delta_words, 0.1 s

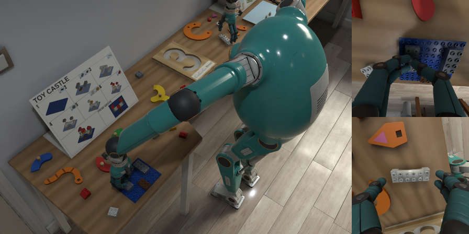R 293 1147 1556, 1 100 -1, 51 -1 -86, 105, tips 0 -61 146, 12 61 147, -12 61 147. L -193 1153 631, -1 100 1, 61 0 80, 0, tips 0 9 144, 12 -8 145, -12 -7 145. Base. Camera 1195, 0 77 64, 100 -1 0

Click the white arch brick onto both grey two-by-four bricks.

R left 2 up 2 near 1 tipaway 0 close 1t500500500i500500500m500501500 L down 17 away 1 tipaway 0t500491497i500505499m500506498 B500500500
